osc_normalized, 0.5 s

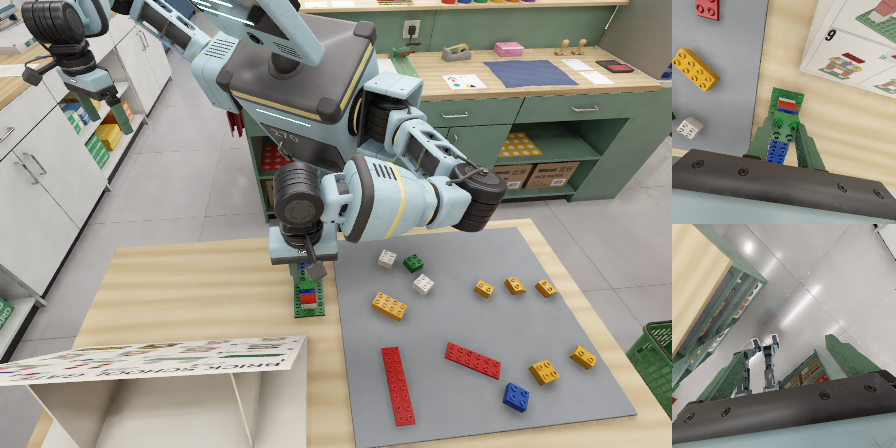R 434 -314 220, 0 0 -100, 0 -100 0, 110. L 510 280 102, 0 0 -100, 56 -83 0, 31. Base. Camera 789 495 625, -60 -33 -73, -49 87 0

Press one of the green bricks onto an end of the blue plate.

[0.000, 0.000, 0.000, 0.000, 0.000, 0.000, -1.00, 0.001, -0.011, -0.029, -0.005, -0.007, 0.007, 0.99, 0.000, 0.000, 0.000]
